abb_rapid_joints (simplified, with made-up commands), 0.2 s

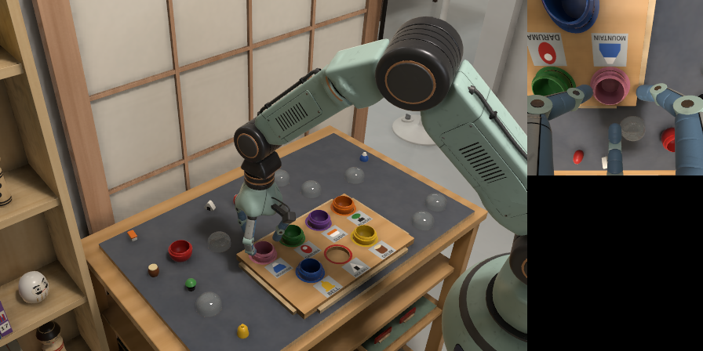R joints 66 31 100 15 44 -47, 187 -472 76, 1 -2 -100, 88 -48 1, 59, tips 0 -38 146, 32 18 146, -33 19 146. Torso joints 160. Base. Camera 727 209 861, -51 -63 -58, -78 63 0
MoveAbsJ [66.1,31.1,99.7,14.7,44.4,-47.4], v10, fine, tool0;
g_MoveTo 59.4;
Set_thumb [0.0,-38.5,146.0];
Set_index [32.2,18.4,146.2];
Set_middle [-32.7,18.7,145.8];
Set_torso [160.2];
Set_base [0.0,0.0,0.0];

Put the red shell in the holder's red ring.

MoveAbsJ [64.7,34.7,90.0,13.1,50.5,-43.6], v300, fine, tool0;
g_MoveTo 62.9;
Set_thumb [0.0,-40.0,146.0];
Set_index [34.3,19.5,146.1];
Set_middle [-34.1,20.1,146.8];
